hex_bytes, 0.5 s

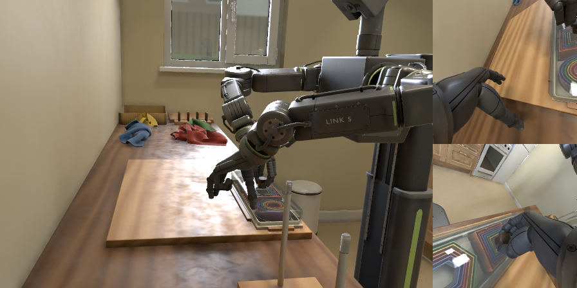R 133 309 917, 1 100 -3, 61 -3 -79, 14, tips 12 26 104, 20 53 105, 5 53 105, -8 36 47, -18 35 43. L 45 283 721, 0 100 -1, 81 0 -59, 81, tips 13 11 103, 20 -89 104, 5 -89 105, -8 -33 56, -18 -33 50. Base. Camera 388, 1 22 97, 100 -4 0

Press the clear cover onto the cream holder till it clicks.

8057FD847800800800FFF7F47F480580A80D803800800800800800800800800800800800800800800800000800800800800800800800800800800800800800800800800800800
